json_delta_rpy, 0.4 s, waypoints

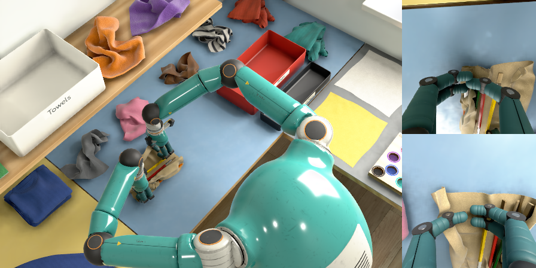R 573 -26 4, 0 0 -100, -100 1 0, 4, tips 0 -11 130, 12 10 131, -12 10 130. L 501 149 13, 1 0 -100, 99 -11 1, 0, tips 0 4 129, 12 -2 131, -12 -8 130. Base. Camera -264 627 1614, 39 -41 -82, -76 -65 -4

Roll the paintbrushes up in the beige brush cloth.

{"right": {"position": {"x": 0.0, "y": 0.1, "z": -0.5}, "rotation": {"roll": 0.0, "pitch": -0.1, "yaw": 0.0}, "thumb": {"thumb_x": 0.0, "thumb_y": -0.2, "thumb_z": 0.1}, "index": {"index_x": 0.0, "index_y": -0.1, "index_z": 0.1}, "middle": {"middle_x": 0.0, "middle_y": 1.0, "middle_z": 0.1}}, "left": {"position": {"x": 1.0, "y": 7.1, "z": 1.8}, "rotation": {"roll": 0.0, "pitch": 0.0, "yaw": 0.4}, "thumb": {"thumb_x": 0.0, "thumb_y": -2.5, "thumb_z": -1.7}, "index": {"index_x": 0.0, "index_y": 3.5, "index_z": -2.1}, "middle": {"middle_x": 0.0, "middle_y": 0.4, "middle_z": -0.3}}}
